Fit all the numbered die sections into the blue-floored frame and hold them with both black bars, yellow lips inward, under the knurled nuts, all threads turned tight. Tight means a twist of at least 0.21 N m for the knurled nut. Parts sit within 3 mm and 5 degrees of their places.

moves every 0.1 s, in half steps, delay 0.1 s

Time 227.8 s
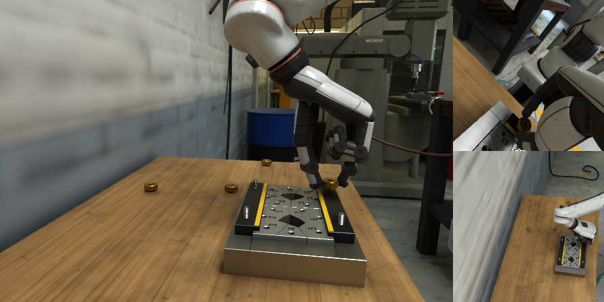C512 R543543394503600500600497508013t517543677i529591678m509563599r486558589l470558580e605439382

Rt492509500i509491500
Rt502510499i500490498
Rt509512499i494488497
Rt509512498i493489497
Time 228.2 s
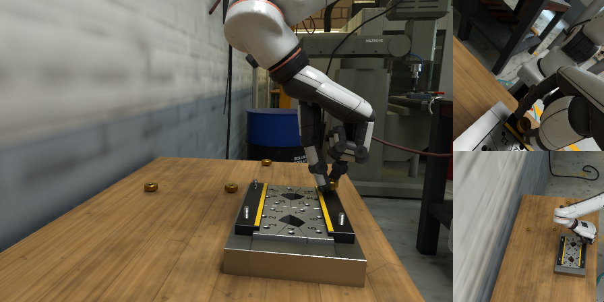C512 R543543394503600500600497508000t506552677i540581678m509563599r486558589l470558580e605439382

Rt511508499i495492498
Ri495492497
Rt513508498i494492496
Rt514509497i493492496
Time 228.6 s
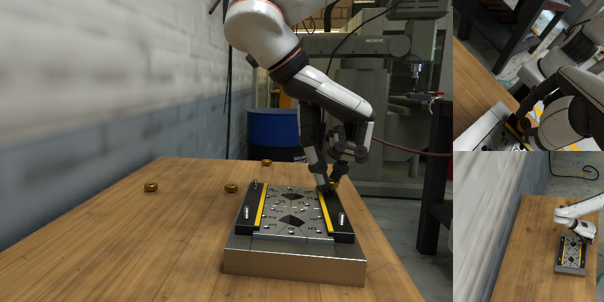C512 R543543394503600501600497508000t508551677i537582679m509563599r486558589l470558580e605439382

Rt514509497i492491496
Rt514511496i492490496
Rt514513496i493488496
Rt512514496i495487496
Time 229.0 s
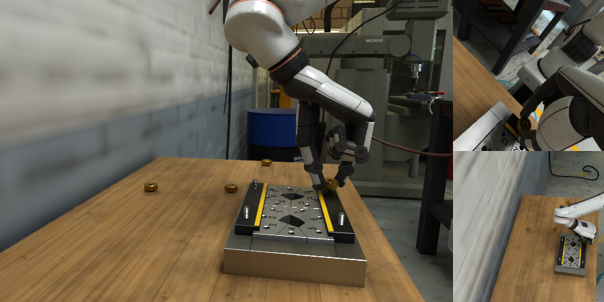C512 R544543394503600501600497508009t517546677i527588679m509563599r486558589l470558580e605439382

hold
Rt502500499i498501499
Rt500497499i499504499
Rt498497499i501503499
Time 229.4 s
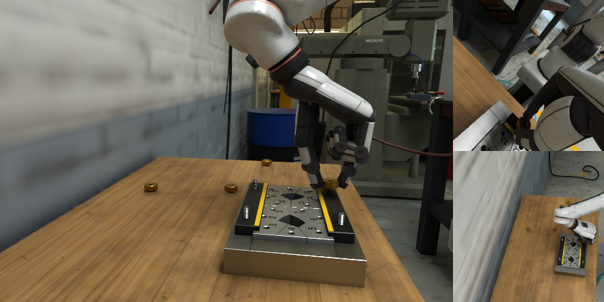C512 R544543394503600500600497508011t525545677i522590678m510563599r486558589l470558580e605439382

Rt492499500i508501500
Rt485503500i515497501
Rt482507500i516493500
Rt488509500i511492500
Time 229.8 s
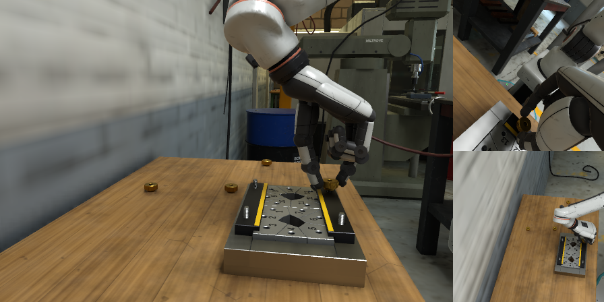C512 R543543394503600500600497508011t514544677i534590679m509563599r486558589l470558580e605439382

Rt498510500i503491499
Rt506512499i496489498
Rt510513498i494488497
Rt511509499i495492498
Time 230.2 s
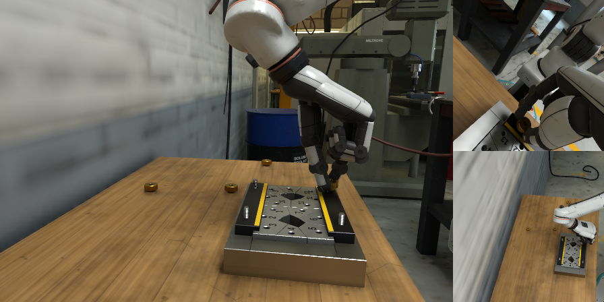C512 R543543394503600500600497508000t507553677i539580678m509563599r486558589l470558580e605439382

Ri495492497
Rt512508498i494492497
Rt513508497i493492496
Rt514509496i493492496
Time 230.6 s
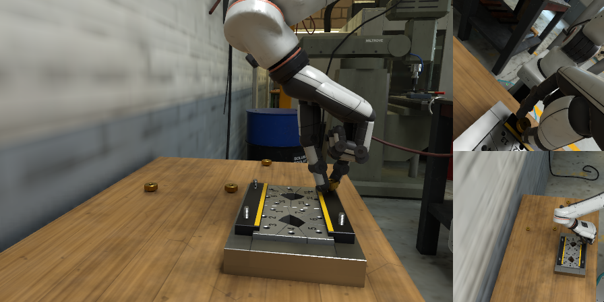C512 R543543394503600501600497508002t510550677i536583679m509563599r486558589l470558580e605439382

Rt514511496i492491496
Rt513512496i493489496
Rt512513496i494488496
hold
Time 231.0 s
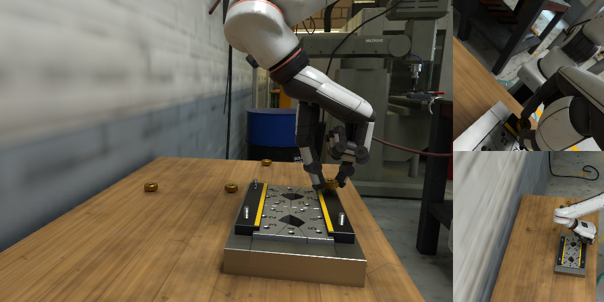C512 R544543394503600501600497508008t520546677i526587679m509563599r486558589l470558580e605439382

Rt504501499i497500499
Rt503498500i499503500
Rt501497500i499504500
Rt496498500i505502500
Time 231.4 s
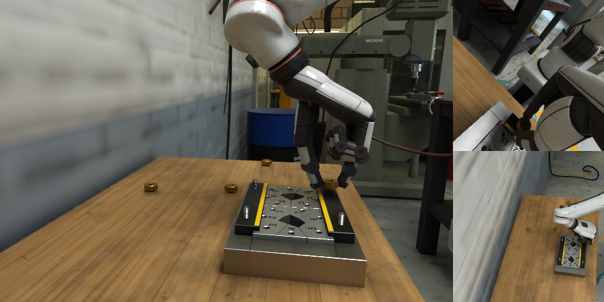C512 R544543394503600501600497508012t525544677i522590679m510563599r486558589l470558580e605439382

Rt488501500i512499500
Rt482506500i516495500
Rt484508500i514492500
Rt493509499i506491499
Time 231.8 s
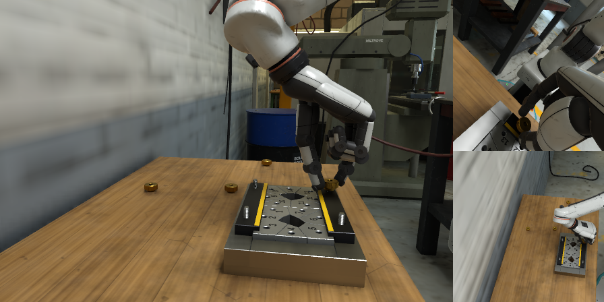C512 R543543394503600500600497508009t510546677i536589679m509563599r486558589l470558580e605439382

Rt503511499i498489498
Rt509512498i494488497
Rt511509499
Rt511509499i495491497
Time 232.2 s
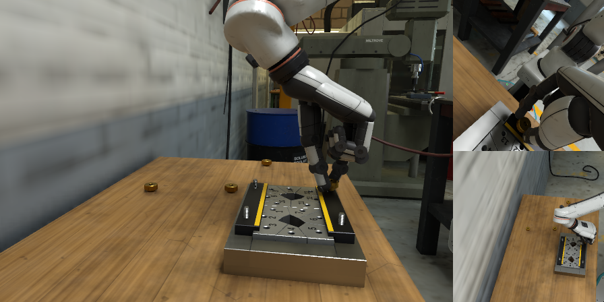C512 R543543394503600501600497508000t507552677i539581678m509563599r486558589l470558580e605439382

Rt511508498i494492496
Rt513508497i493492496
Rt514509497i493491496
Rt514510497i492490496
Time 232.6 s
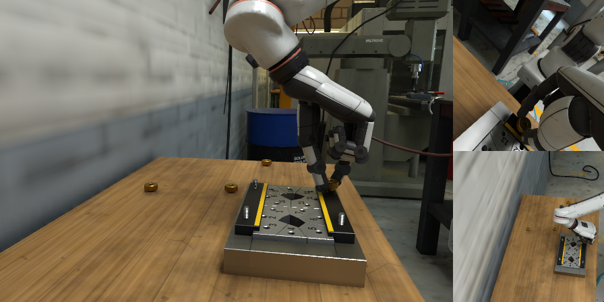C512 R543543394503600501600497508004t510549677i534585678m509563599r486558589l470558580e605439382

Rt514512496i492489496
Rt513514496i494488496
Rt510515496i496487496
Rt504501499i497499499
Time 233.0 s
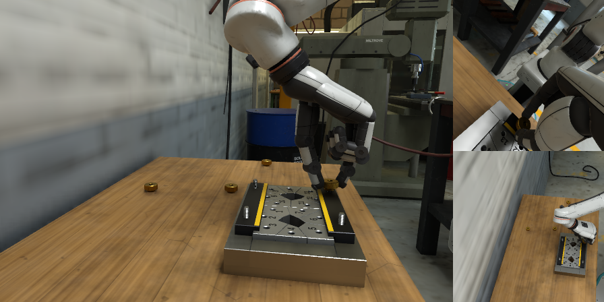C512 R544543394503600500600497508009t523546677i524588679m509563599r486558589l470558580e605439382

Rt502499499i498502499
Rt501497499i499504500
Rt498497500i502503500
Rt490499500i509501500
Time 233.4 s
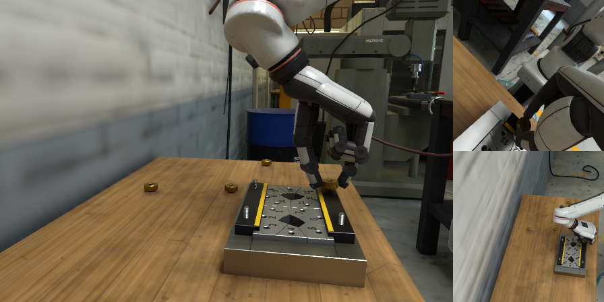C512 R543543394503600500600497508012t525544676i521591678m510563599r486558589l470558580e605439382

R502500499t484504500i516496500
Rt483508500i517492500
Rt490509500i510492500
Rt499510500i501491499
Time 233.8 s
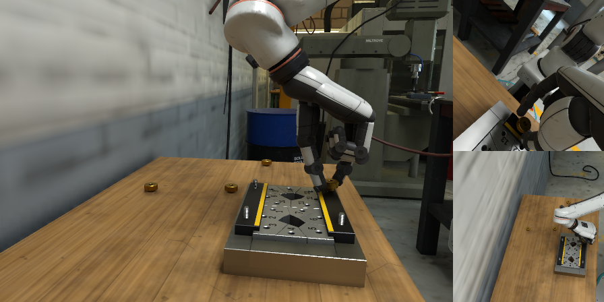C512 R543543394503600501600497508006t507548677i540586678m509563599r486558589l470558580e605439382

Rt507512498i494488497
Rt509512498i493488497
Rt511508499i495492498
Ri495492497
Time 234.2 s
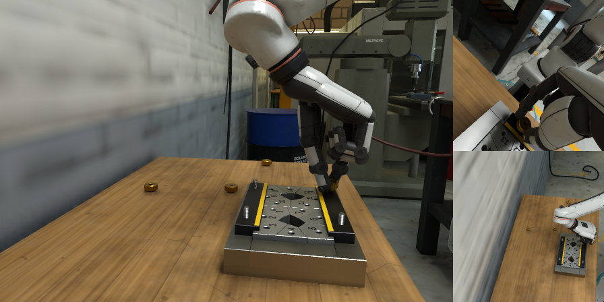C512 R543543394503600501600497508000t507553677i538581678m509563599r486558589l470558580e605439382

Rt512508498i494492496
Rt513508497i493492496
Rt514509496i493491496
Rt514511496i493490496
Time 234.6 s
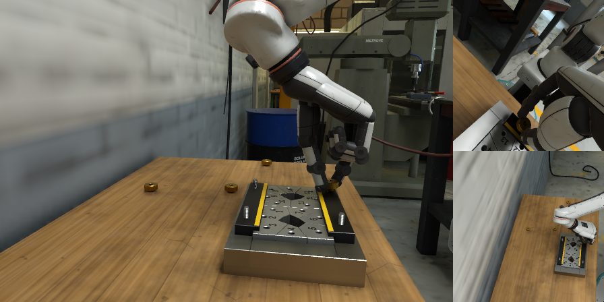C512 R544543394503600500600497508004t512549677i533585679m509563599r486558589l470558580e605439382

Rt513512496i493489496
Rt512514496i494488496
hold
Rt504500500i497501500
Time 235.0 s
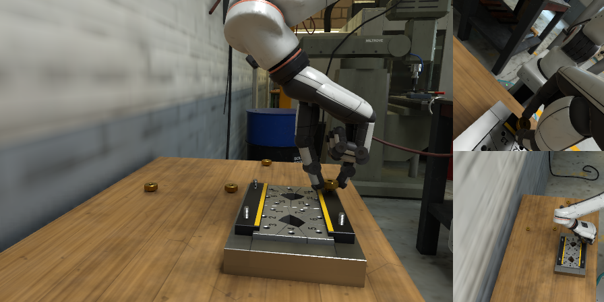C512 R544543394503600500600497508009t522546677i523588679m509563599r486558589l470558580e605439382

Rt503497499i499503499
Rt500497499i500503499
Rt494498500i507502500
Rt485502500i513498500
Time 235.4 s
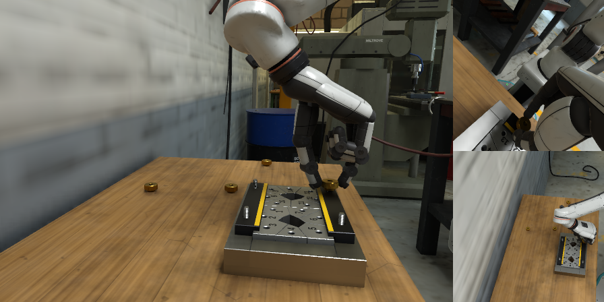C512 R543543394503600501600497508013t525543676i522591678m510563599r486558589l470558580e605439382

Rt482507500i517494500
Rt486509500i512491500
Rt496509499i505491499
Rt505511499i497489498
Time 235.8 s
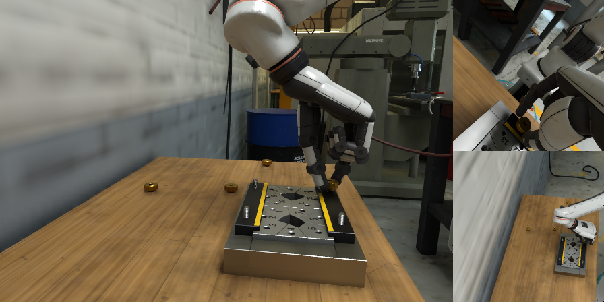C512 R543543394503600500600497508003t505550677i540585678m509563599r486558589l470558580e605439382

Rt510512498i494488497
Rt511509499i494490497
Rt511509499i494491497
Rt512508498
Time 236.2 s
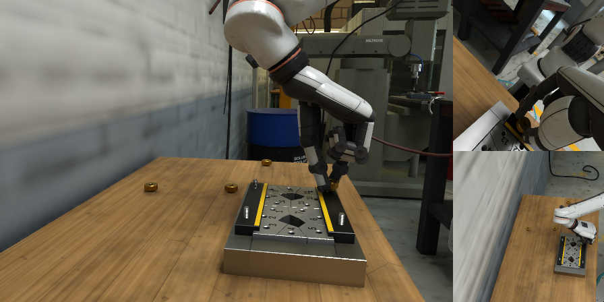C512 R543543394503600501600497508000t508552677i538582678m509563599r486558589l470558580e605439382

Rt513509497i493491496
Rt514510497i492491496
Rt514511497i491490496
Rt513513496i493489496
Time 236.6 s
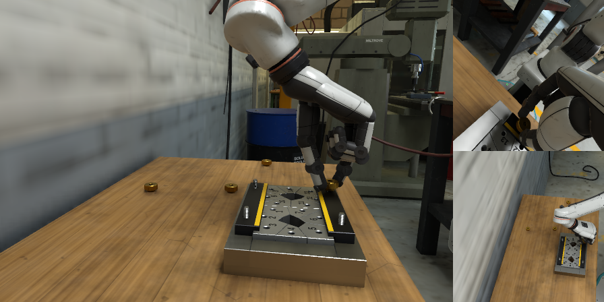C512 R544543394503600500600497508007t515547677i532586679m509563599r486558589l470558580e605439382

Rt511514496i494487496
Rt509514496
Rt504501499i497500499
Rt502498499i499503499
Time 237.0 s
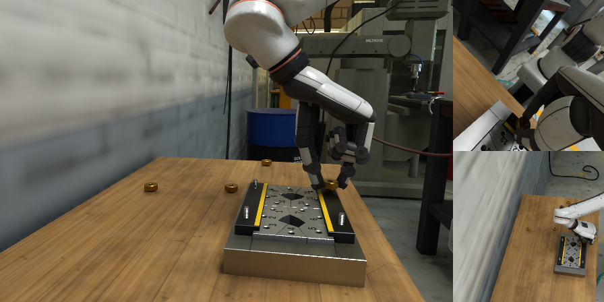C512 R544543394503600500600497508008t525546677i522588679m509563599r486558589l470558580e605439382

Rt501496499i499504499
Rt496497500i503502500
Rt489500500i511500500
Rt482505500i516495500
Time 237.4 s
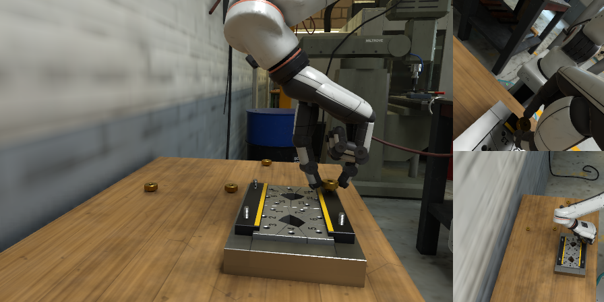C512 R543543394503600501600497508014t523542677i524592678m510563599r486558589l470558580e605439382

Rt483509500i515492500
Rt491509500i508492500
Rt502511499i500490499
Rt509512498i495488497
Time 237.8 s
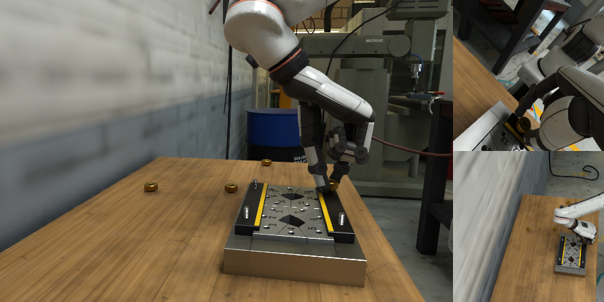C512 R543543394503600500600497508001t505551677i541583678m509563599r486558589l470558580e605439382

Rt510512498i494488497
Rt511508499i495492497
Rt511507499i494492497
Rt512507498i493493496
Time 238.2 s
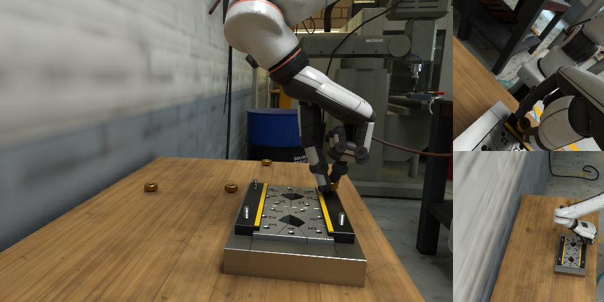C512 R543543394503600501600497508000t508553677i538581678m509563599r486558589l470558580e605439382

Rt513508497i492492496
R502500501t514509497i492491496
Rt515511496i493490496
Rt514512496i494488496
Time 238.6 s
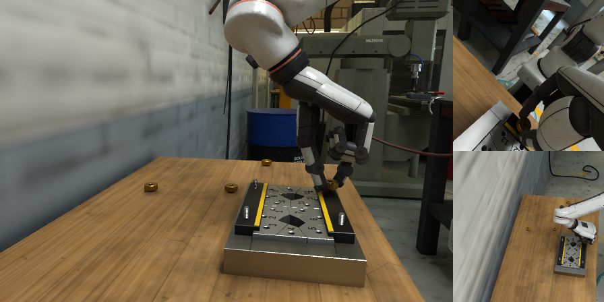C512 R544543394503600500600497508007t514547677i530587679m509563599r486558589l470558580e605439382

Rt512514496i495487496
hold
Rt504500499i498501499
Rt503497499i500503499
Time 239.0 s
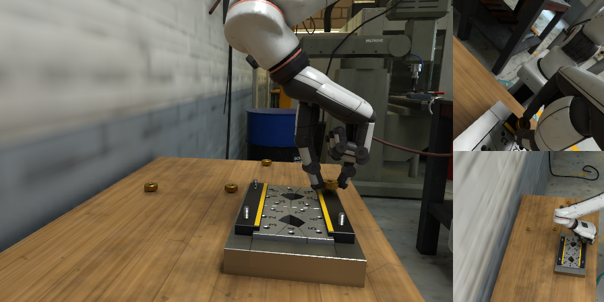C512 R544543394503600500600497508010t524545677i522589679m510563599r486558589l470558580e605439382

Rt500497499i502503499
Rt493499500i508501500
Rt485503500i514497500
Rt482508500i516493500
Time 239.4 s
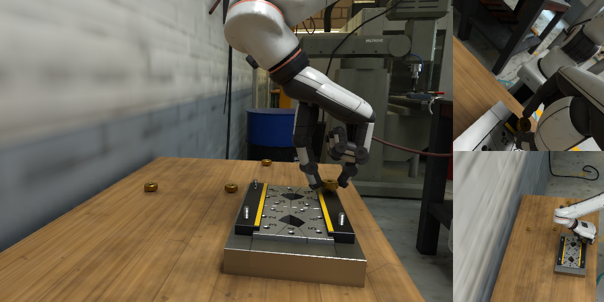C512 R544543394503600501600497508014t520542677i527592678m509563599r486558589l470558580e605439382

Rt487509500i511492500
Rt497510500i503491500
Rt506512499i496489498
Rt510513498i493487497
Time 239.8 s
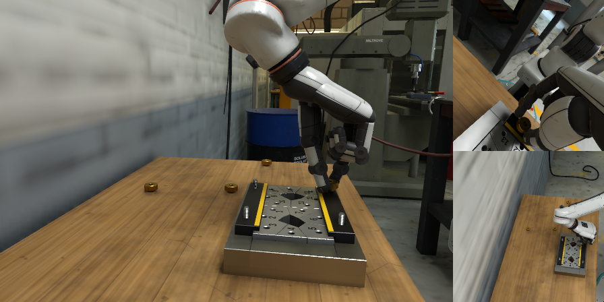C512 R543543394503600500600497508000t505551677i540582678m509563599r486558589l470558580e605439382

Rt511509499i494491497
Rt512509499i495492497
Rt512509498i494492497
Rt513510497i494492496
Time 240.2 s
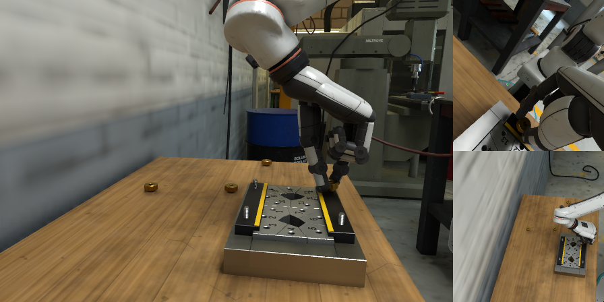C512 R544543394503600500600497508001t509550678i537582679m509563599r486558589l470558580e605439382

Rt513510496i492491496
Rt513511496i492490496
Rt512512496i493489496
Rt511514496i495488496
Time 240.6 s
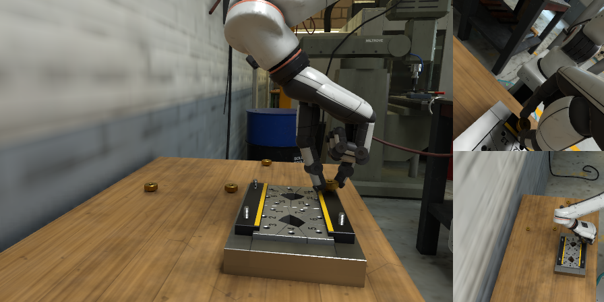C512 R544543394503600500600497508008t518546677i527587679m509563599r486558589l470558580e605439382

Rt509515496
Rt504500499i498501500
Rt503497499i499504500
Rt501497499
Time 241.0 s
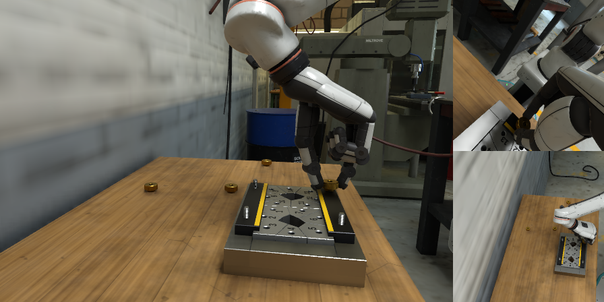C512 R544543394503600500600497508010t524545677i522589679m509563599r486558589l470558580e605439382

Rt495498500i504503500
Rt487501500i512499500
Rt482506500i517495500
Rt484508500i514492500
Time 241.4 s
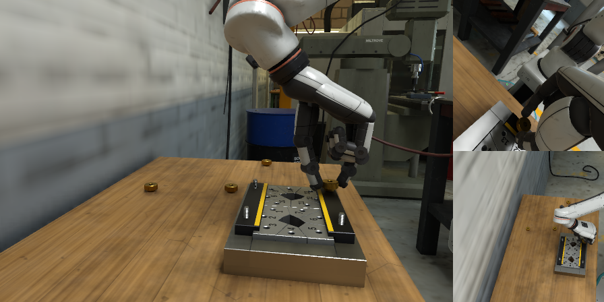C512 R544543394503600500600497508013t516543677i531591679m509563599r486558589l470558580e605439382

Rt493509500i506492499
Rt503511499i498490498
Rt509513498i494488496
Rt512509499i495491498
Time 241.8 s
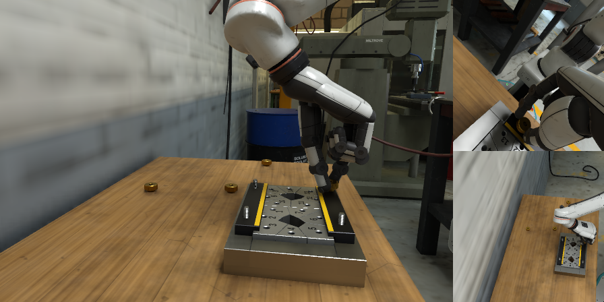C512 R544543394503600500600497508000t506552677i539581678m509563599r486558589l470558580e605439382

Ri495492498
Rt512508498i495492497
Rt512508497i493492496
Rt514509497i493492496
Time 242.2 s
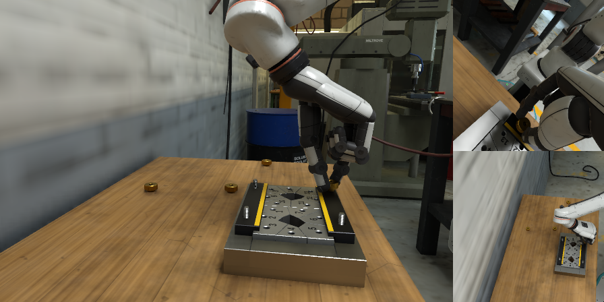C512 R544543394503600501600497508001t509551677i536583679m509563599r486558589l470558580e605439382

Rt514510497i492491496
Rt515511496i493490496
Rt514513496i494488496
Ri496487496
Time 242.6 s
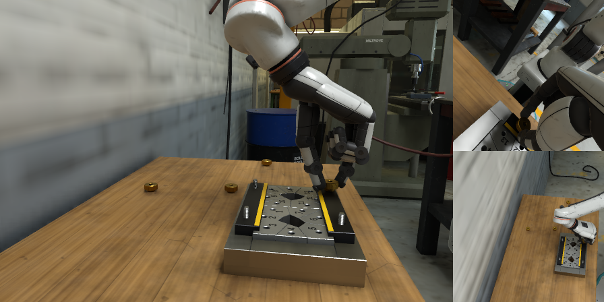C512 R544543394503600500600497508009t518546677i527588679m509563599r486558589l470558580e605439382

Rt506502500i496499500
Rt503499499i498502499
Rt502497499i499503499
Rt498498499i502502499
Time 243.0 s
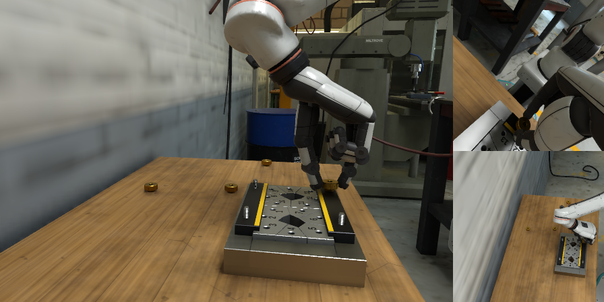C512 R544543394503600500600497508012t524544677i522590678m510563599r486558589l470558580e605439382

Rt491500500i509500500
Rt483504500i515497500
Rt483508500i516493500
Rt490509500i510492500
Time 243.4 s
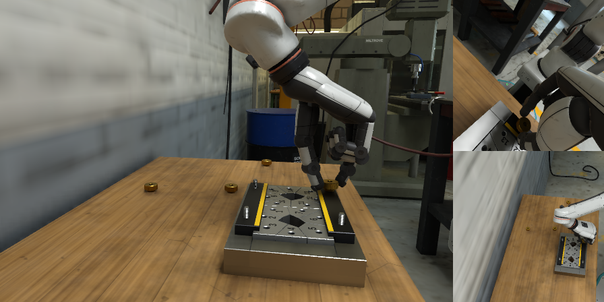C512 R544543394503600500600497508011t512544677i534590678m509563599r486558589l470558580e605439382

Rt500510499i502490499
Rt507512499i495488498
Rt510513498i493488497
Rt511509499i495492498
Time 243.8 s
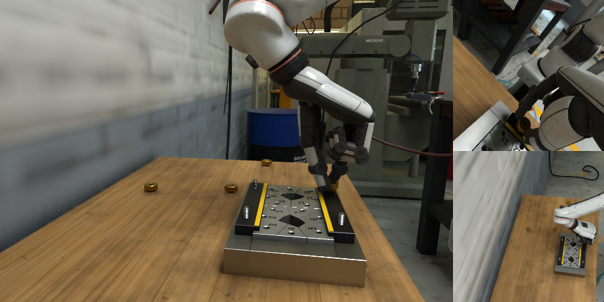C512 R543543394503600501600497508000t507552677i539580678m509563599r486558589l470558580e605439382

Rt512509499i495492497
Rt512509498i494492497
Rt513509497i493492496
Rt513510496i492492496
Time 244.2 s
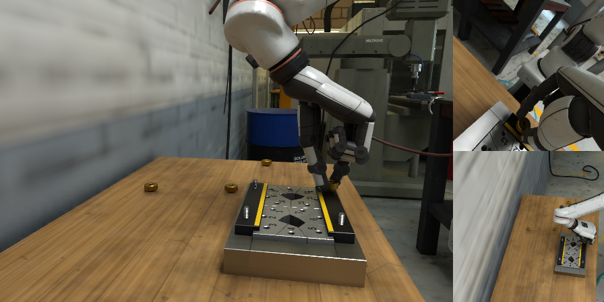C512 R544543394503600501600497508003t511549678i535583679m509563599r486558589l470558580e605439382

Rt513511496i492490496
Rt512513496i493489496
Rt511514496i495488496
hold
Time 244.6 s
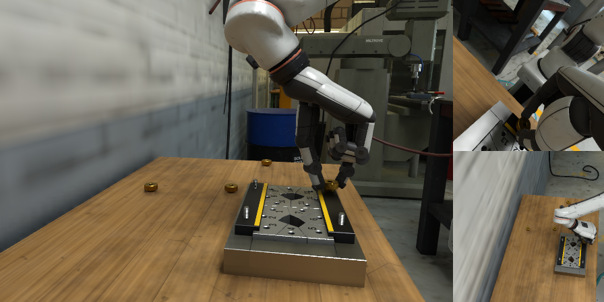C512 R544543394503600500600497508008t521546677i525587679m509563599r486558589l470558580e605439382

Rt504500499i498501500
Rt502497499i499504500
Rt500497499i500504499
Rt493498500i506502500
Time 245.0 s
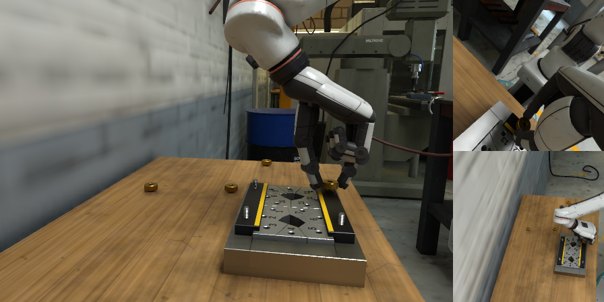C512 R544543394503600501600497508012t525544677i522590679m510563599r486558589l470558580e605439382

Rt486502500i513499500
Rt482507500i517494500
Rt486509500i513491500
Rt496509499i505491499
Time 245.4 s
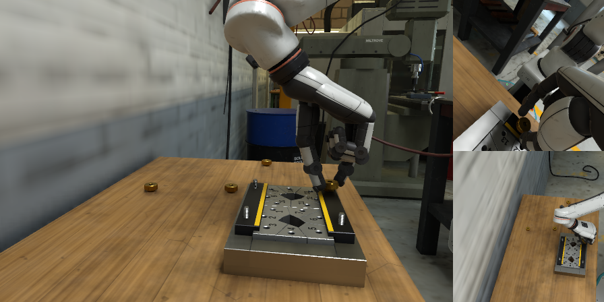C512 R544543394503600500600497508008t508547677i538588678m509563599r486558589l470558580e605439382

Rt505511499i497489498
Rt510512499i494488497
Rt511509499i494491497
R502500501
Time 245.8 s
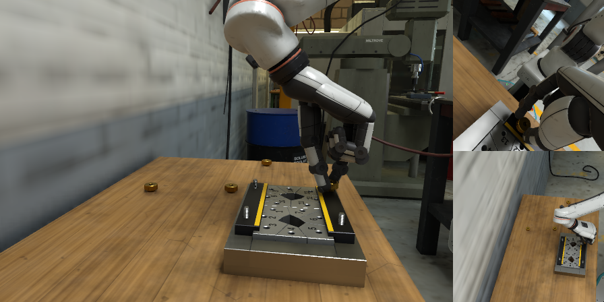C512 R543543394503600501600497508000t507552677i539581678m509563599r486558589l470558580e605439382

Rt512508498i494492497
Rt513508498i493492497
Rt514509497i492492496
Rt515510497i492491496
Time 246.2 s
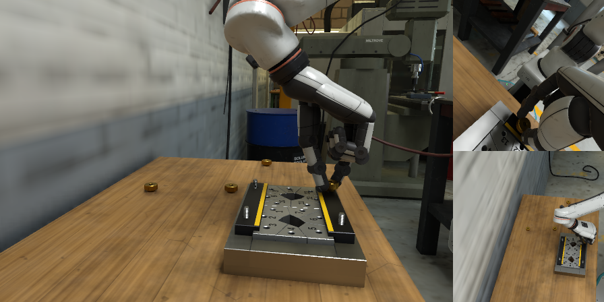C512 R544543394503600501600497508004t510549677i534585679m509563599r486558589l470558580e605439382

Rt515512496i493489496
Rt513514496i494487496
Rt510515496
Rt503501499i497500499
